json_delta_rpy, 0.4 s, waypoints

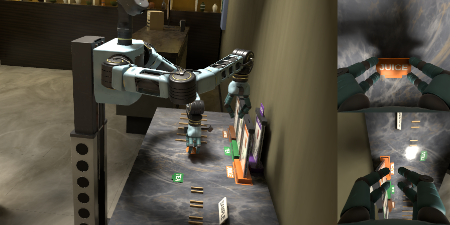R 537 -121 322, 1 -1 -100, -100 -1 -1, 16, tips 18 -16 131, 19 16 131, -19 16 131, -19 -16 131. L 371 105 37, 0 0 -100, 19 -98 0, 57, tips 19 36 119, 19 -37 119, -19 -37 119, -19 36 119. Base. Camera 404 -1457 782, -10 94 -34, 99 12 5

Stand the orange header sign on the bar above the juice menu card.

{"right": {"position": {"x": -26.4, "y": 13.1, "z": -14.1}, "rotation": {"roll": 5.6, "pitch": 15.2, "yaw": -13.1}, "grip": 0.18, "thumb": {"thumb_x": 0.0, "thumb_y": -2.0, "thumb_z": 0.0}, "index": {"index_x": 0.0, "index_y": 2.0, "index_z": 0.0}, "middle": {"middle_x": 0.0, "middle_y": 2.0, "middle_z": -1.0}, "ring": {"ring_x": 0.0, "ring_y": -2.0, "ring_z": 0.0}}, "left": {"position": {"x": 19.1, "y": -39.3, "z": 64.5}, "rotation": {"roll": -1.8, "pitch": -14.6, "yaw": -18.3}, "grip": 0.37, "thumb": {"thumb_x": 0.0, "thumb_y": -7.1, "thumb_z": -1.2}, "index": {"index_x": 0.0, "index_y": 11.9, "index_z": -2.3}, "middle": {"middle_x": 0.0, "middle_y": 11.9, "middle_z": -2.3}, "ring": {"ring_x": 0.0, "ring_y": -11.9, "ring_z": -2.4}}, "base": {"forward": 0.0, "left": -0.1, "turn_left": 0.0}}
